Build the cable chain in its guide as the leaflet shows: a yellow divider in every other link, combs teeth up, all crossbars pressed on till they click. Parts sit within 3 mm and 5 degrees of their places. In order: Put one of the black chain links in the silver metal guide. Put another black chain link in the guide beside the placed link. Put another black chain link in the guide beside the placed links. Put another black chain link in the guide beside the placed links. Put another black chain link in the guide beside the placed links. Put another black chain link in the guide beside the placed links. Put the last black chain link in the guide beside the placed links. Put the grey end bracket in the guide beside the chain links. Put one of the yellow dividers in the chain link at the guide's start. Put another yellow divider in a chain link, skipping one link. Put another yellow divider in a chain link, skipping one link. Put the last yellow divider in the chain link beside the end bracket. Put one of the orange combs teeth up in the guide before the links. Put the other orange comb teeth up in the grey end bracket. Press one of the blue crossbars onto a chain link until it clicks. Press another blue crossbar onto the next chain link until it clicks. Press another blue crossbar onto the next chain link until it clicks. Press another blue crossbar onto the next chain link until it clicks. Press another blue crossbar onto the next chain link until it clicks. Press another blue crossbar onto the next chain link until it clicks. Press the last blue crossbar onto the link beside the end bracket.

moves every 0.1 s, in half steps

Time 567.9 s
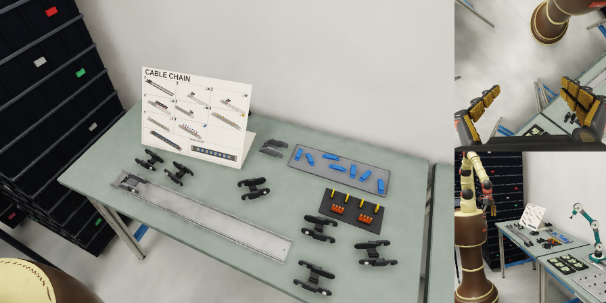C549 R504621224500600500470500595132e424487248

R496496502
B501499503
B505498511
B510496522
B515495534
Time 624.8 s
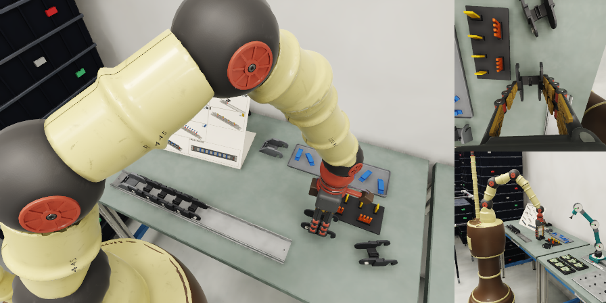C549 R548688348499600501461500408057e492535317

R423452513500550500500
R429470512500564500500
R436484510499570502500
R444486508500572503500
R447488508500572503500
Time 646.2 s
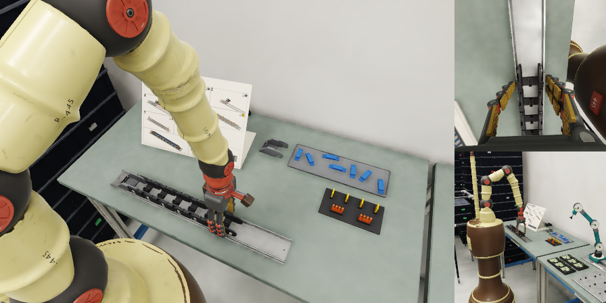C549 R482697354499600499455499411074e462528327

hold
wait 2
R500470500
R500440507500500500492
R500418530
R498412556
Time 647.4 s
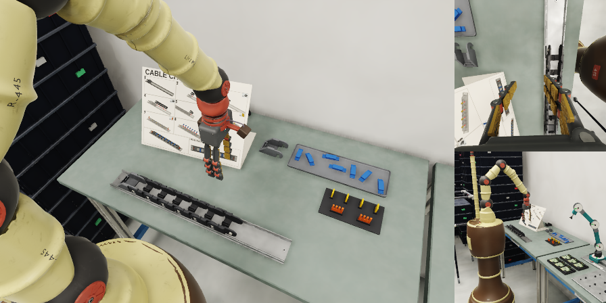C549 R482661384499600500455500411066e449514321

R499414609503502500500
R497420612503502500500
R497424615
R497426615504500501500
R496426616
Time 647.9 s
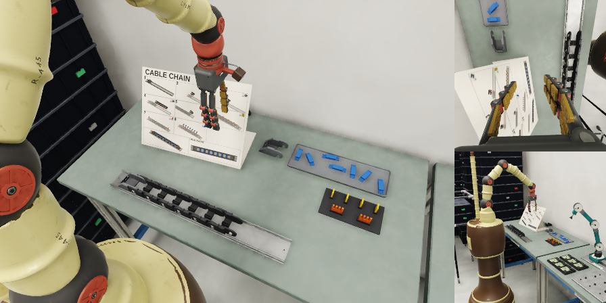C549 R481641414500600502454501411066e448515329

R496428616506500499500
R495434618
R492440621503502500500
R493446624503502500500
R496460616
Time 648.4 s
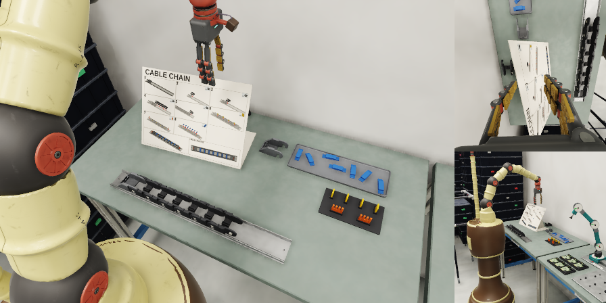C549 R478626447501600503453503412066e448522346

R499474606506500499500
R505496598
R511514590
R517544575504502498500
R522568558
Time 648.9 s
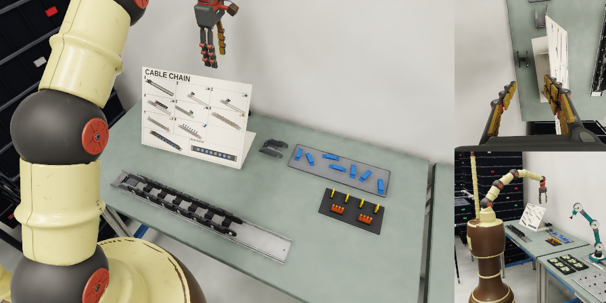C549 R480630471502600504453505412066e451538365

R527584535
R530590517
R530592503506500499500
R528596496
R528596493
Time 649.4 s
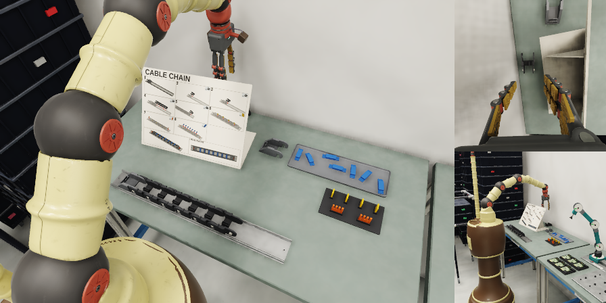C549 R487654475502600506453506412066e456551373

R528598493
R529596494
R526592495
R520584493
R515574493504500498500
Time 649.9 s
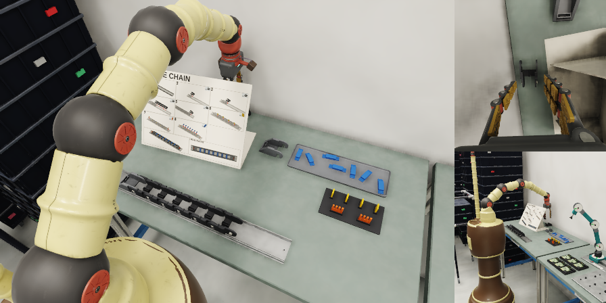C549 R493679475502600506453506412066e461564378

R509556494
R505540496
R502524497
R501514496
hold
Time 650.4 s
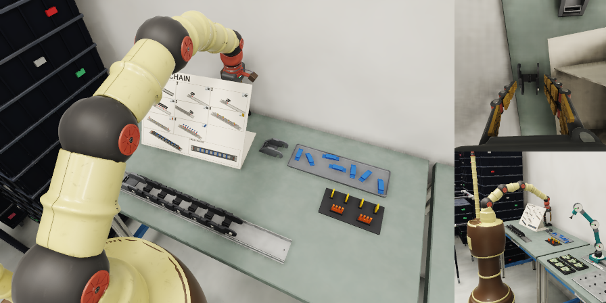C549 R494688475503600508453508412066e462569379

hold
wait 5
R501496496
hold
hold
R500502503496500502500
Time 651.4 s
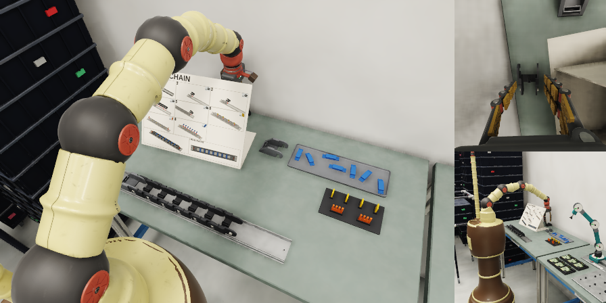C549 R494688474503600507453508412066e462569379

R500510510492500504500
R499520512492500504500
R498524509495500504500
R499528502
R501528496
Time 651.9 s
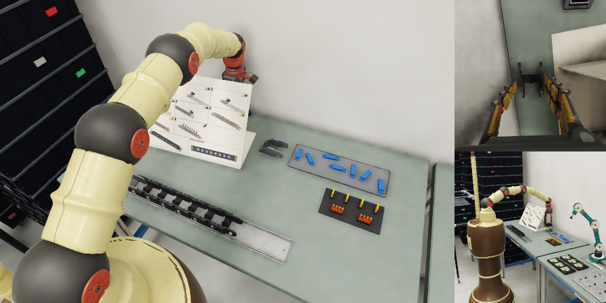C549 R493695477500600502453502412066e463580384

R500524493500500500500
R501514496
hold
hold
R500496497500500500479
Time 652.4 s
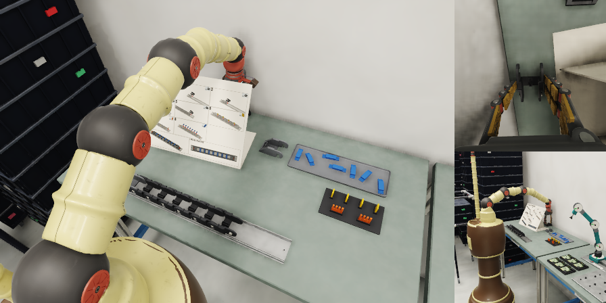C549 R493698477500600502453501412066e463583384

hold
hold
hold
hold
hold
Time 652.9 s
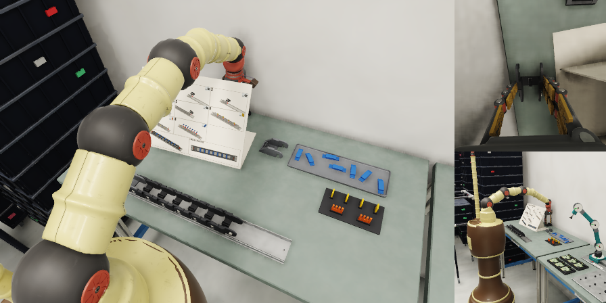C549 R493698477500600501453501412057e463583384

hold
hold
hold
hold
R501472496
R501446496
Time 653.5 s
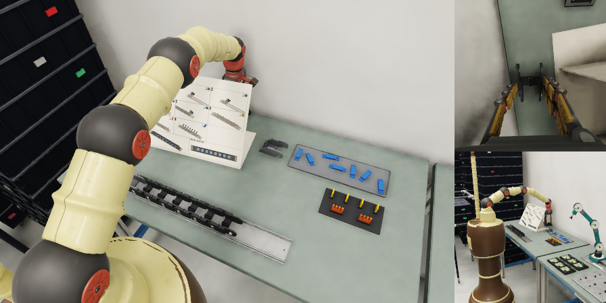C549 R494695477500600502453502412057e463582384

R499418494502502501500
R494406488500506500500
R491390488500512500500
R488384486500518500500
R486384485499526502500
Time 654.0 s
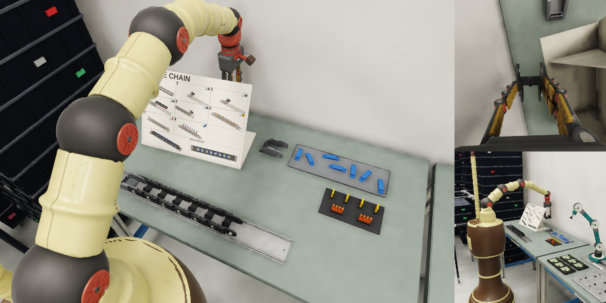C549 R491669475500600503444503417057e461565379

R485384484499534502500
R485384484499542502500
R485382484499550502500
R483382483498554503500
R483382480498558503500
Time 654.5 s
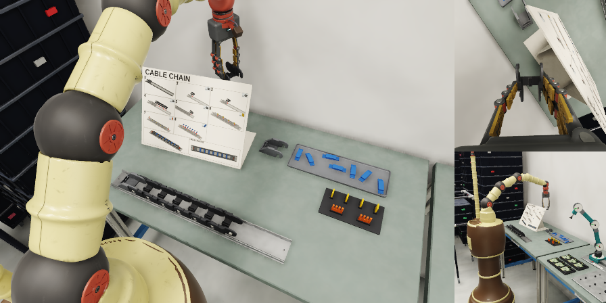C549 R487640471500600502415501447057e457548371

R484386471499558502500
R485390459499556502500
R488402439499556502500
R492422417499558502500
R498454399499560502500
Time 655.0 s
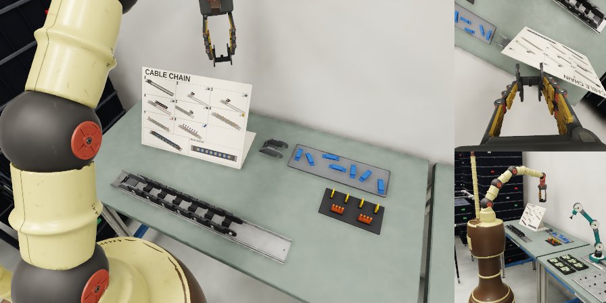C549 R484616457500600503400500497057e453530357

R500488388499562502500
R506524388498562503500
R509546390496564502500
R512564392496564502500
R514570393499564502500
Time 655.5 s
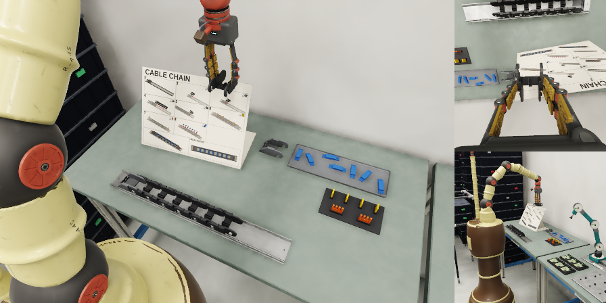C549 R487627429500600501415499552057e450517338

R512572392499564502500
R511568391500564500500
R511568391498566499500
R511566391497566500500
R512566390499566502500
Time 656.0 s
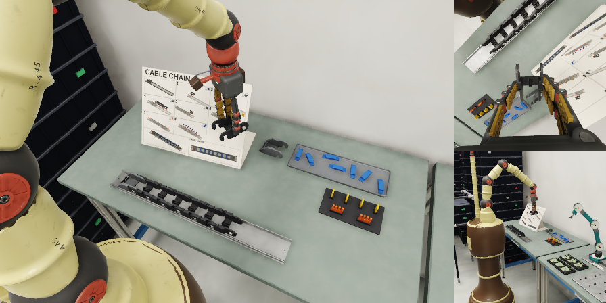C549 R490646401500600501459499591057e451514326

R512564390500566500500
R513564388500566500500
R512562387497566500500
R510560386497562500500
R509558387498558499500
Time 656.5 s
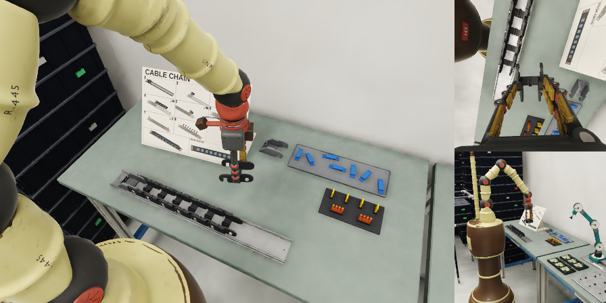C549 R494663372499600501517499599057e453514317

R507558386498550499500
R506556388498540499500
R505558402498526499500
R504560424498516499500
R502556454498508499500
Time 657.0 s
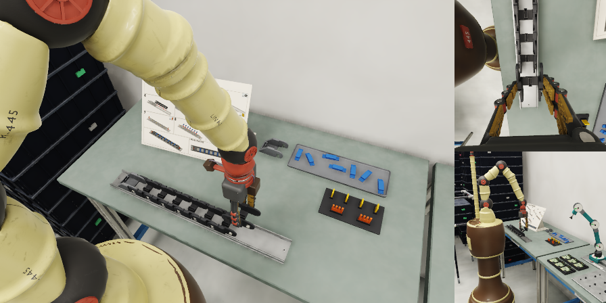C549 R496679348500600501544500590057e459517312

R501548478498504499500
R500532493
R500518497
R498506499
hold
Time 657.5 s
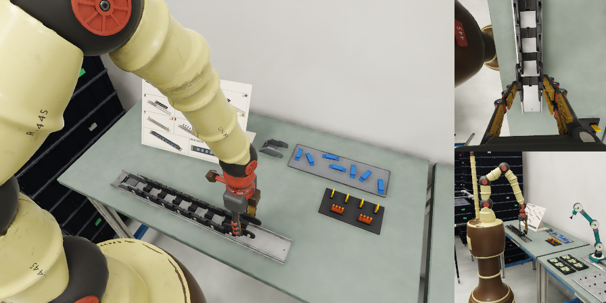C549 R496686346500600500545500589057e464521316

hold
hold
R500496500
hold
hold
R499498502
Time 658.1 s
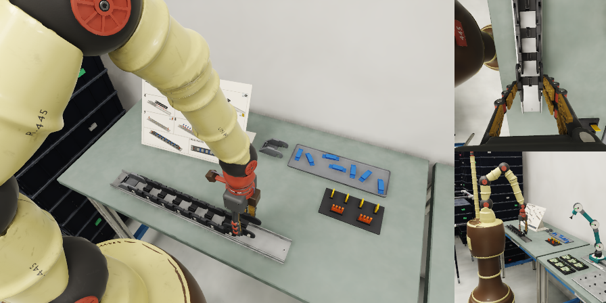C549 R496686347500600500545500589057e464521316

hold
hold
R500496497
hold
hold
hold
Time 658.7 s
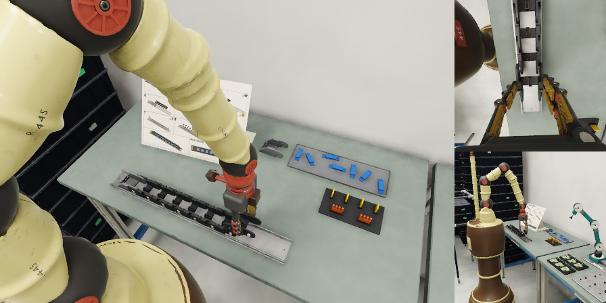C549 R496686347500600500545500589057e464522316

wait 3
R500498497
R501502496
R501506496
R500508497
R500510497
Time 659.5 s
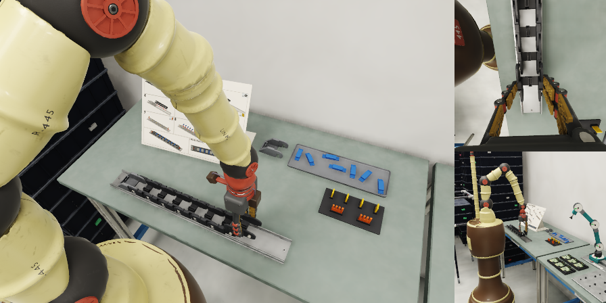C549 R496688347500600500545500589057e465523317

R500510497
R498508499
R498508499
R498508499
R500510497
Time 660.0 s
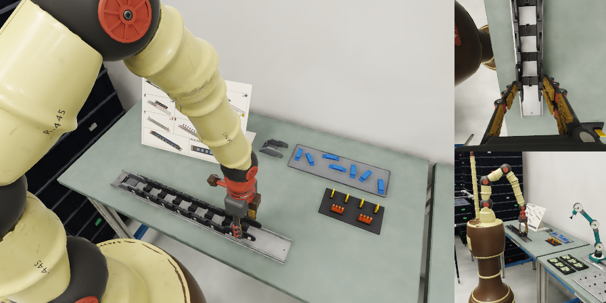C549 R496691347500600500545500589057e467525319

R500508497
R498508499
R498508499
R498508499
R498508499
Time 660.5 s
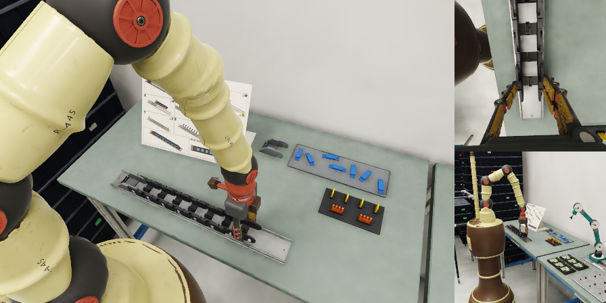C549 R496694346500600500545500589057e468527320

R498508499
R500510497
R500510497
R498510499
R498508499
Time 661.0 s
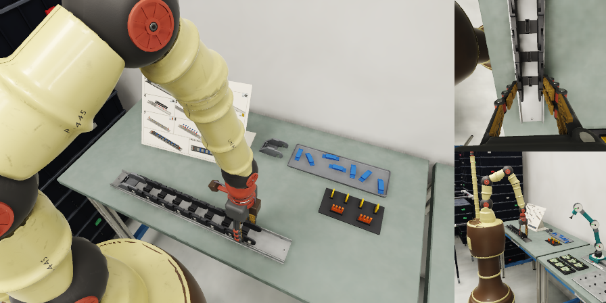C549 R496697346500600499545501589057e470529322

R498496499
hold
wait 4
R500498497500500500517
hold
hold
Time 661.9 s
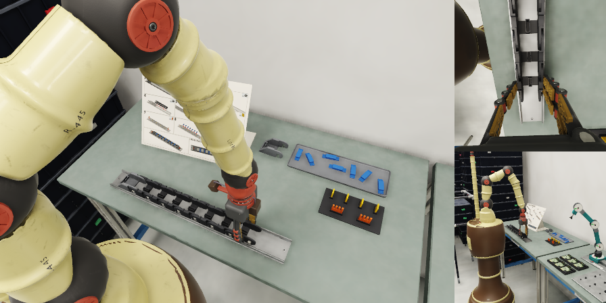C549 R496697346500600500545500589057e470529322

hold
hold
hold
hold
hold
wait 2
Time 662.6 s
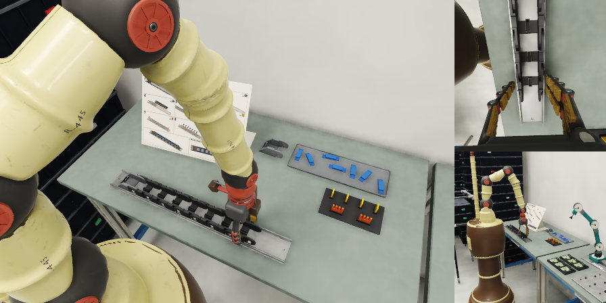C549 R496697346500600500545500589074e470529322

R499470502
R503446510500498500506
R515440541500484500500
R526454569500470500500
R531470580499452502500
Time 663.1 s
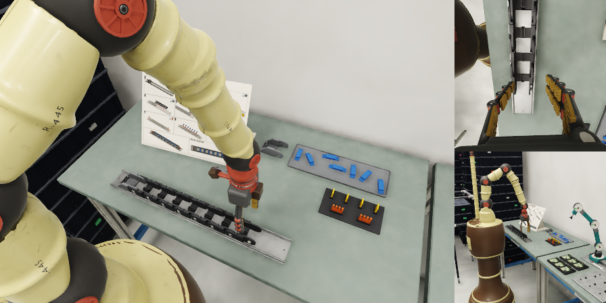C549 R499687354500600500535500594077e466524321

R529480571499438502500
R523486559500432500500
R519488551503432500500
R517488547502432501500
R519488549502432501500
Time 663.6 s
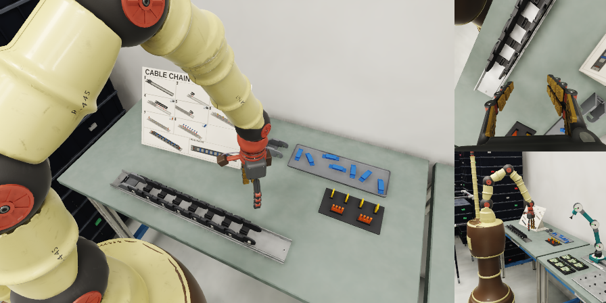C549 R505684371500600499477501597080e468526327

R520490550502432501500
R520492550501434498500
R519492549501434498500
R518490550502432501500
R518490550502432501500
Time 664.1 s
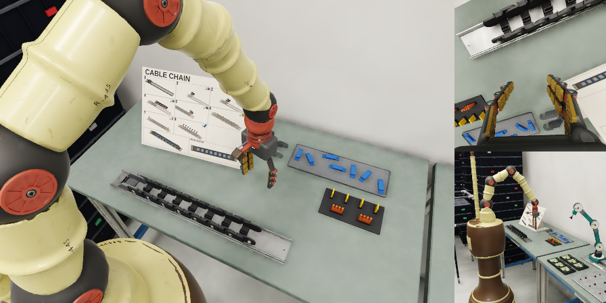C549 R510682384499600499425500566080e470529334

R520492550502432501500
R519494549501432498500
R520492550501434498500
R519492549502434501500
R519492549502432501500
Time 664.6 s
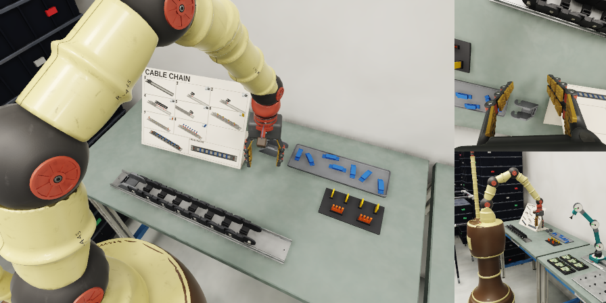C549 R515681398499600499400499510080e472534341

R520492550503432500500
R520494550503432500500
R519494549501432498500
R519496551501432498500
R519496551502434501500
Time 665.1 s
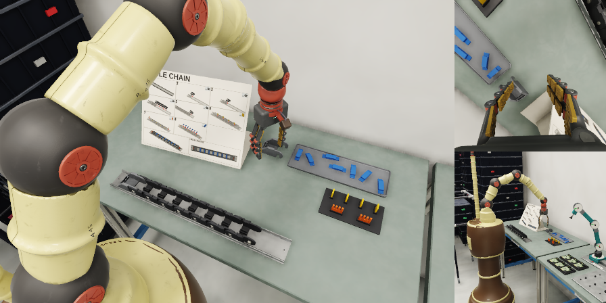C549 R520680412499600499414499450080e475540348

R521498555502434501500
R522504558503440500500
R523510559503448500500
R518520546501464498500
R513528532501480498500
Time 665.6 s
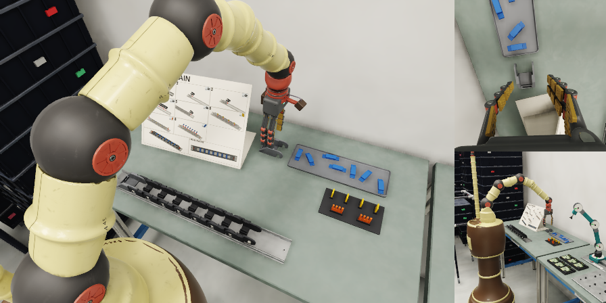C549 R526683427498600499448499415080e479550356

R505526514503492500500
R500516503503498500500
R500504497
R498500496
hold
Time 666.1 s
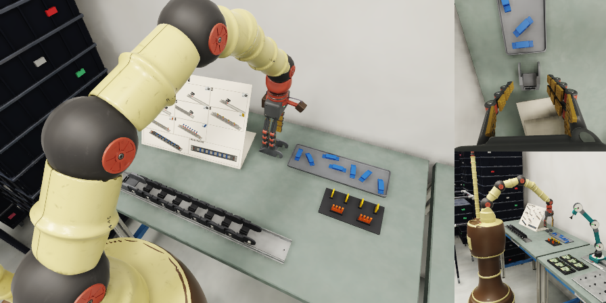C549 R526687429499600500451499413080e480553358

hold
R501516498
R503534500
R501544498
R501536498
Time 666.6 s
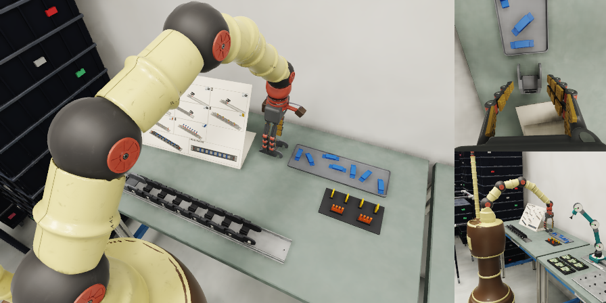C549 R527694429499600500451499413080e481558360

R500524497
R498512496
R498502499
hold
hold
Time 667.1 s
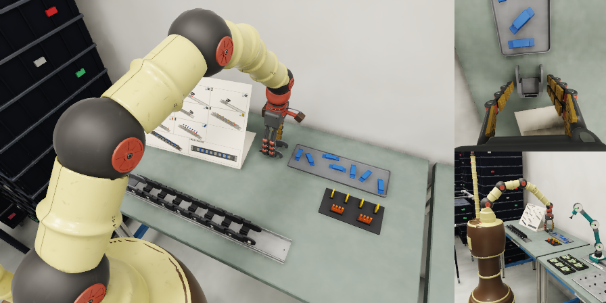C549 R527698429499600500451499413080e482560361

R500496497500498500465
hold
R500496497500500500500
hold
hold
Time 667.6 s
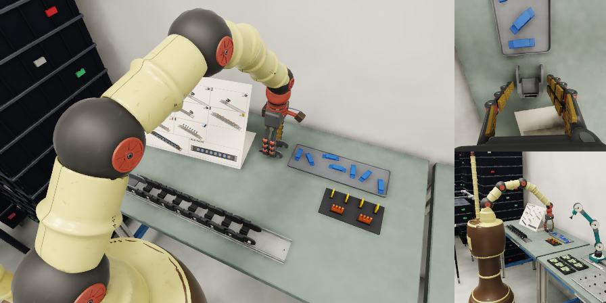C549 R527698429499600500452499412078e482560361

hold
hold
hold
hold
hold
